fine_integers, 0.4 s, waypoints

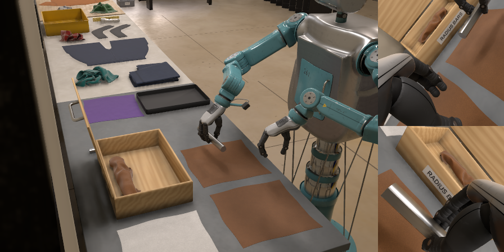R 545 -23 947, 1 -1 -100, 98 18 1, 17, tips 16 23 124, 21 55 126, 7 55 125. L 403 200 992, 0 0 -100, -97 26 0, 47, tips 15 -15 125, 21 -78 125, 4 -78 125. Base. Camera 1075 1196 1736, -30 -82 -48, -94 34 0
54491,-2257,94685,19994,24020,-88,1672,1621,2296,12447,2082,5473,12567,654,5462,12548,40318,20048,99172,19128,-24916,-33,4729,1531,-1546,12455,2105,-7759,12527,405,-7791,12546,0,0,0

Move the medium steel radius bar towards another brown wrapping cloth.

49500,-29,91642,21213,22938,-361,190,1983,5998,11117,1870,3001,11300,536,4089,11783,40274,20035,99195,19130,-24921,-28,4658,1541,-1521,12456,2101,-7776,12528,430,-7730,12551,-4,8,-2
